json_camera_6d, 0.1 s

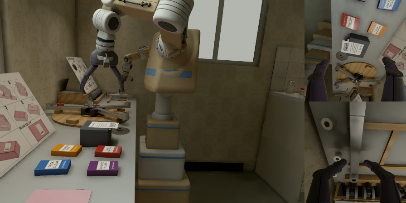R -294 -103 1870, -32 93 16, 8 19 -98, 40, tips 0 -29 146, 0 28 147. L -183 -48 750, -17 87 46, -94 0 -35, 126, tips 0 75 146, 0 -74 147. Base. Camera 1125, 6 -98 -19
{"right": {"position": [-0.294, -0.103, 1.870], "rotation": [0.945, 0.300, 0.132, 0.076, 0.192, -0.979], "gripper": 0.040, "thumb": [0.000, -0.029, 0.146], "index": [0.000, 0.028, 0.147]}, "left": {"position": [-0.183, -0.048, 0.750], "rotation": [0.307, 0.494, -0.814, -0.936, 0.005, -0.351], "gripper": 0.126, "thumb": [0.000, 0.075, 0.146], "index": [0.000, -0.074, 0.147]}, "base": [0.000, 0.000, 0.000]}

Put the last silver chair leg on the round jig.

{"right": {"position": [-0.294, -0.103, 1.870], "rotation": [0.946, 0.300, 0.124, 0.068, 0.191, -0.979], "gripper": 0.040, "thumb": [0.000, -0.029, 0.146], "index": [0.000, 0.028, 0.147]}, "left": {"position": [-0.183, -0.048, 0.750], "rotation": [0.307, 0.495, -0.813, -0.936, 0.005, -0.351], "gripper": 0.126, "thumb": [0.000, 0.075, 0.146], "index": [0.000, -0.074, 0.147]}, "base": [0.000, 0.000, 0.000]}
